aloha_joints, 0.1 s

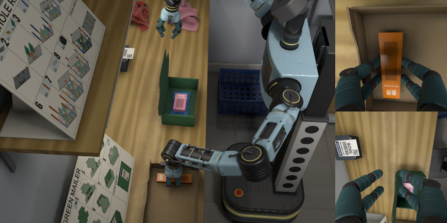R joints 123 44 -109 90 -73 89 46, 527 -219 1070, 13 -1 -99, -99 4 -13, 30, tips 19 -23 131, 19 23 131, -19 23 131, -19 -23 131. L joints 100 69 -121 96 96 -66 -66, 459 368 821, 0 -8 -100, 0 100 -8, 34, tips 19 25 131, 19 -26 131, -19 -25 131, -19 26 131. Torso joints 660. Base. Camera 372 1148 2235, 8 -62 -78, -100 -9 -3
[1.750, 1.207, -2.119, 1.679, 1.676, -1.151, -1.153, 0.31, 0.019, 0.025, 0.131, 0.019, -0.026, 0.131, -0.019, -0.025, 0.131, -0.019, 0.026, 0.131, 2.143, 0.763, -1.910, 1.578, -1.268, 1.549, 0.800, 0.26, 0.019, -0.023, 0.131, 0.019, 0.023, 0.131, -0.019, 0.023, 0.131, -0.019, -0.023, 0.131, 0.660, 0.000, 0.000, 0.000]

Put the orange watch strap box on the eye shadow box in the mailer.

[1.749, 1.206, -2.119, 1.678, 1.680, -1.149, -1.156, 0.17, 0.019, 0.020, 0.130, 0.019, -0.018, 0.129, -0.019, -0.018, 0.129, -0.019, 0.019, 0.130, 2.143, 0.763, -1.910, 1.577, -1.268, 1.549, 0.800, 0.26, 0.019, -0.023, 0.131, 0.019, 0.023, 0.132, -0.019, 0.023, 0.132, -0.019, -0.023, 0.131, 0.660, 0.000, 0.000, 0.000]
